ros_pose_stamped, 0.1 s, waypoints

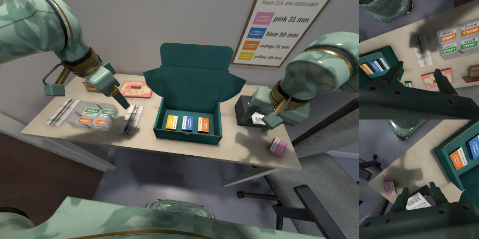R 434 -203 111, 8 0 -100, 39 92 3, 53. L 451 246 149, 13 -8 -99, 50 86 0, 80. Base. Camera 204 9 434, 56 7 -83, 12 -99 0
right_pose: {position: {x: 0.4344, y: -0.2034, z: 0.1109}, orientation: {x: 0.200, y: 0.979, z: 0.008, w: 0.038}}
right_gripper: {position: 0.0535}
left_pose: {position: {x: 0.4508, y: 0.2464, z: 0.1494}, orientation: {x: 0.261, y: 0.962, z: -0.021, w: 0.074}}
left_gripper: {position: 0.0800}
base: {forward: 0.0000, left: 0.0000, turn_left: 0.000}

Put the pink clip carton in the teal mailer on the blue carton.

right_pose: {position: {x: 0.4144, y: -0.3315, z: 0.1039}, orientation: {x: 0.314, y: 0.950, z: 0.002, w: 0.004}}
right_gripper: {position: 0.0565}
left_pose: {position: {x: 0.4509, y: 0.2463, z: 0.1498}, orientation: {x: 0.254, y: 0.964, z: -0.023, w: 0.074}}
base: {forward: -0.0003, left: 0.0002, turn_left: 0.000}
